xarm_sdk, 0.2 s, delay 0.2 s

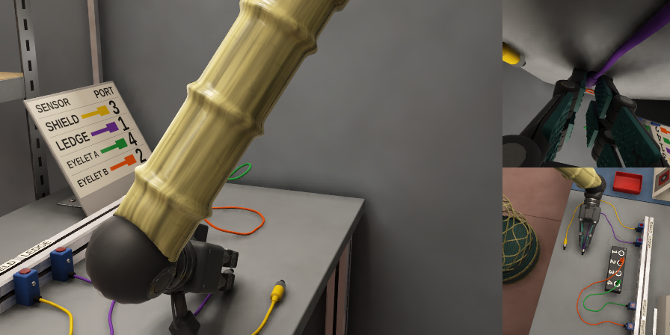R 726 -98 31, 11 -88 -46, 99 13 0, 13. Camera 364 501 375, 44 -85 -28, -89 -46 0
arm.set_servo_cartesian([725.8, -98.2, 30.6, -179.6, 62.7, 97.6])
arm.set_gripper_position(96)

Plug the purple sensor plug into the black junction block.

arm.set_servo_cartesian([731.9, -101.9, 72.7, -193.5, 51.3, 88.1])
arm.set_gripper_position(0)
